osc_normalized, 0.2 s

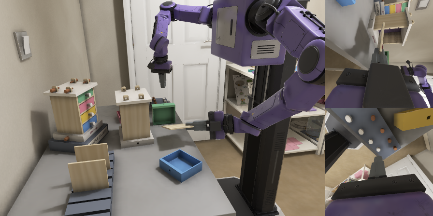R 365 -178 118, -8 -15 -98, 88 -48 0, 0. L 326 202 63, 91 -40 -14, 0 -33 94, 4. Base. Camera 520 936 428, -12 -92 -36, -99 14 -3

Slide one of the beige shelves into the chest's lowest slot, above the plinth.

[0.000, 0.000, 0.000, 0.000, 0.000, 0.000, 1.00, 0.093, -0.169, -0.016, -0.219, 0.010, -0.053, 0.99, 0.000, 0.000, 0.000]
